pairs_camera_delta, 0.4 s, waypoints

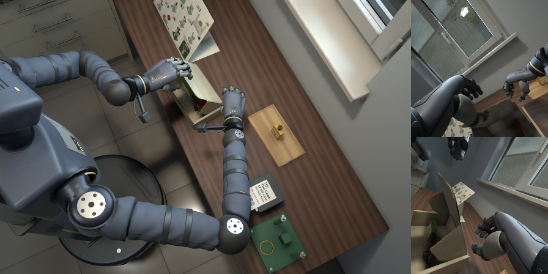R 66 -132 1244, -13 -21 97, 17 -97 -18, 20, tips 15 29 124, 21 65 125, 4 64 125, -13 65 121, -28 67 109. L -72 -175 1114, 47 -1 88, -70 60 38, 36, tips 15 -21 124, 21 -72 125, 5 -72 125, -13 -73 121, -28 -75 109. Camera 1976, 0 -32 -95

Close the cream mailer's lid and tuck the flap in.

R: position x=+7 y=-39 z=+42 rotation rx=-4.5 ry=+4.8 rz=-21.4 grip=+1 thumb thumb_x=+0 thumb_y=+0 thumb_z=+0 index index_x=+0 index_y=+0 index_z=+0 middle middle_x=+0 middle_y=+0 middle_z=+0 ring ring_x=+0 ring_y=+0 ring_z=+0 little little_x=+0 little_y=+0 little_z=+0 | L: position x=-1 y=-1 z=+0 rotation rx=+0.1 ry=+0.0 rz=+0.0 grip=+1 thumb thumb_x=+0 thumb_y=+0 thumb_z=+0 index index_x=+0 index_y=+0 index_z=+1 middle middle_x=+0 middle_y=+0 middle_z=+0 ring ring_x=+0 ring_y=+0 ring_z=+0 little little_x=+0 little_y=+0 little_z=+0
